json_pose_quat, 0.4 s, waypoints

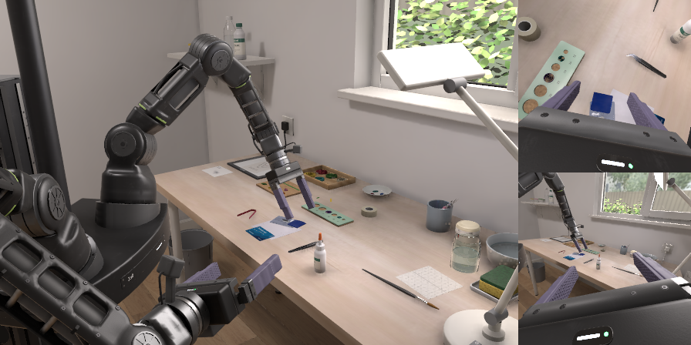R 460 -209 240, 25 97 -7, 92 -21 33, 110. L 454 463 52, 44 -27 -86, -52 -86 0, 94. Camera 653 -858 636, -22 92 -33, 97 23 -3
{"right": {"position": [0.460, -0.209, 0.240], "rotation": [0.322, -0.494, -0.540, -0.601], "gripper": 0.110}, "left": {"position": [0.454, 0.463, 0.052], "rotation": [0.073, 0.928, -0.258, 0.257], "gripper": 0.094}}

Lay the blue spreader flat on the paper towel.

{"right": {"position": [0.460, -0.208, 0.240], "rotation": [0.322, -0.493, -0.540, -0.601]}, "left": {"position": [0.452, 0.463, 0.035], "rotation": [0.072, 0.928, -0.259, 0.258], "gripper": 0.066}}
